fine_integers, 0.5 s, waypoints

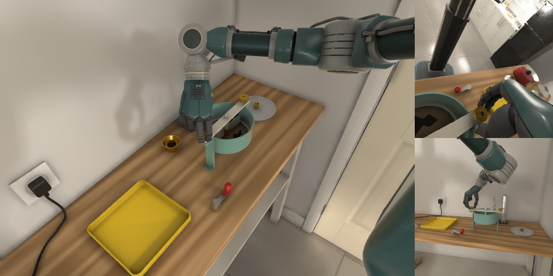R 506 -105 154, 2 0 -100, -72 70 -1, 22, tips 17 28 124, 24 65 125, 6 64 125, -10 42 56, -22 41 51. Base. Camera 122 220 640, 53 -46 -71, -69 -73 -4
50632,-10526,15382,-12137,28748,-92,2175,1672,2768,12426,2396,6530,12500,644,6356,12453,-983,4190,5621,-2171,4144,5141,0,0,0

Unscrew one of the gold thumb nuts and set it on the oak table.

50620,-10537,15307,-5741,30727,-88,2754,1714,2443,12463,2388,6823,12512,643,6644,12463,-992,4211,5592,-2127,4116,5170,5,7,-2
